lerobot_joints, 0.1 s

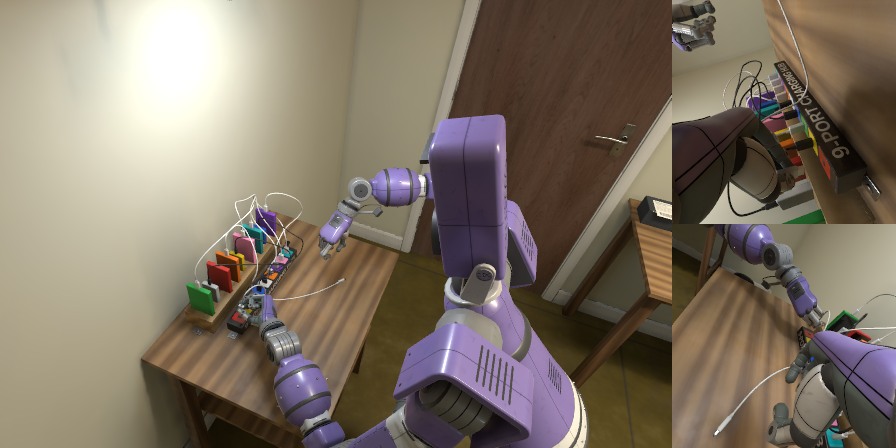R joints 80 73 -60 102 108 -58 -53, 464 -270 119, 1 3 -100, 35 94 3, 16, tips 17 25 107, 17 69 108, 7 44 74, -10 40 66. L joints 51 19 -40 95 23 -24 -70, 618 3 85, 94 2 -33, -3 100 -4, 2, tips 14 -39 123, 20 -56 125, 5 -56 124, -10 -43 56. Torso joints 400. Base. Camera 179 590 1049, 24 -71 -66, -92 -38 8
{"right_j1.pos": 80.1, "right_j2.pos": 73.0, "right_j3.pos": -60.2, "right_j4.pos": 102.5, "right_j5.pos": 108.0, "right_j6.pos": -58.1, "right_j7.pos": -52.6, "right_grip.pos": 17, "right_thumb_x.pos": 17.5, "right_thumb_y.pos": 24.9, "right_thumb_z.pos": 106.8, "right_index_x.pos": 17.3, "right_index_y.pos": 68.8, "right_index_z.pos": 107.9, "right_middle_x.pos": 6.5, "right_middle_y.pos": 43.9, "right_middle_z.pos": 73.8, "right_ring_x.pos": -9.8, "right_ring_y.pos": 40.2, "right_ring_z.pos": 65.5, "left_j1.pos": 50.9, "left_j2.pos": 19.5, "left_j3.pos": -39.7, "left_j4.pos": 95.5, "left_j5.pos": 22.6, "left_j6.pos": -24.1, "left_j7.pos": -69.7, "left_grip.pos": 2, "left_thumb_x.pos": 14.2, "left_thumb_y.pos": -38.7, "left_thumb_z.pos": 122.6, "left_index_x.pos": 19.7, "left_index_y.pos": -55.7, "left_index_z.pos": 125.2, "left_middle_x.pos": 5.0, "left_middle_y.pos": -56.3, "left_middle_z.pos": 123.6, "left_ring_x.pos": -10.0, "left_ring_y.pos": -43.0, "left_ring_z.pos": 56.1, "t1.pos": 400.4, "forward.pos": 0.0, "left.pos": 0.0, "turn_left.pos": 0.0}

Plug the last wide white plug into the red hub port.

{"right_j1.pos": 80.1, "right_j2.pos": 73.0, "right_j3.pos": -60.2, "right_j4.pos": 102.5, "right_j5.pos": 108.0, "right_j6.pos": -58.1, "right_j7.pos": -52.6, "right_grip.pos": 17, "right_thumb_x.pos": 17.8, "right_thumb_y.pos": 25.2, "right_thumb_z.pos": 106.7, "right_index_x.pos": 17.3, "right_index_y.pos": 68.6, "right_index_z.pos": 107.8, "right_middle_x.pos": 5.8, "right_middle_y.pos": 43.9, "right_middle_z.pos": 73.5, "right_ring_x.pos": -9.8, "right_ring_y.pos": 40.7, "right_ring_z.pos": 65.0, "left_j1.pos": 51.9, "left_j2.pos": 19.3, "left_j3.pos": -41.3, "left_j4.pos": 91.3, "left_j5.pos": 23.6, "left_j6.pos": -20.6, "left_j7.pos": -70.4, "left_grip.pos": 0, "left_thumb_x.pos": 16.2, "left_thumb_y.pos": -61.7, "left_thumb_z.pos": 112.6, "left_index_x.pos": 19.6, "left_index_y.pos": -38.5, "left_index_z.pos": 117.2, "left_middle_x.pos": 5.3, "left_middle_y.pos": -48.3, "left_middle_z.pos": 119.4, "left_ring_x.pos": -10.0, "left_ring_y.pos": -42.1, "left_ring_z.pos": 56.7, "t1.pos": 400.4, "forward.pos": 0.0, "left.pos": 0.0, "turn_left.pos": 0.0}
